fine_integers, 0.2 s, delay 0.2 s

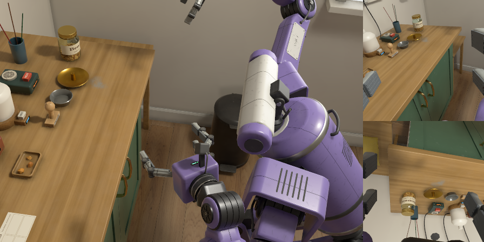R 431 -447 610, 39 13 -91, -3 99 12, 127. L 415 145 607, 54 -81 -21, -83 -56 4, 128. Camera 353 826 1377, 4 -70 -71, -99 -12 7
43127,-44746,60986,-116,27316,1793,12748,41496,14499,60693,18360,-9346,14518,12798

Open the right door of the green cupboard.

46298,-36546,61760,-1576,27167,2596,11245,41527,14523,60671,18361,-9344,14512,12800
